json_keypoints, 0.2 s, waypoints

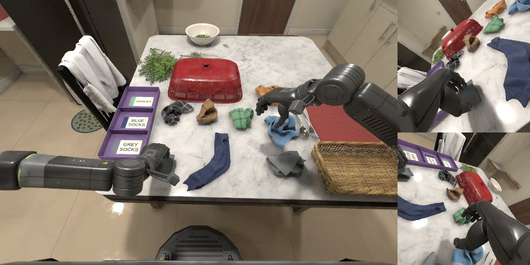R 463 -232 208, 0 0 -100, 82 57 0, 57, tips 15 11 124, 21 82 125, 4 83 125, -13 83 122, -27 85 109. L 369 128 69, 14 -2 -99, -97 18 -15, 38, tips 15 -20 124, 21 -73 126, 4 -73 125, -12 -74 122, -28 -76 109. Base. Head 0 52. Camera 77 0 644, 60 0 -80, 0 -100 0
{"right": {"points": [463.0, -231.5, 327.8, 431.9, -253.5, 207.8, 494.6, -209.6, 207.9], "thumb": [14.6, 10.8, 124.4], "index": [21.3, 81.8, 125.4], "middle": [4.1, 82.8, 125.2], "ring": [-12.5, 82.9, 121.6], "little": [-27.4, 84.6, 109.2]}, "left": {"points": [351.5, 130.5, 187.7, 340.5, 132.9, 64.8, 396.9, 122.4, 73.2], "thumb": [14.9, -20.4, 124.2], "index": [21.2, -73.4, 125.7], "middle": [3.9, -73.2, 125.2], "ring": [-12.5, -73.8, 121.8], "little": [-27.5, -75.8, 109.5]}, "base": [0.0, 0.0, 0.000], "head": [0.001, 0.906]}

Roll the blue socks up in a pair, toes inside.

{"right": {"points": [463.2, -231.7, 327.3, 432.1, -253.5, 207.2, 494.5, -209.8, 207.3], "thumb": [14.6, 10.9, 124.4], "index": [21.2, 81.9, 125.4], "middle": [4.1, 83.0, 125.3], "ring": [-12.5, 83.0, 121.6], "little": [-27.8, 84.3, 109.1]}, "left": {"points": [350.7, 116.6, 197.7, 332.4, 122.8, 75.7, 388.0, 105.9, 80.4], "thumb": [15.0, -20.2, 124.2], "index": [21.2, -73.0, 125.6], "middle": [3.9, -73.1, 125.2], "ring": [-12.4, -73.7, 121.8], "little": [-27.5, -75.4, 109.5]}, "base": [-0.2, 0.2, 0.000], "head": [-0.001, 0.904]}
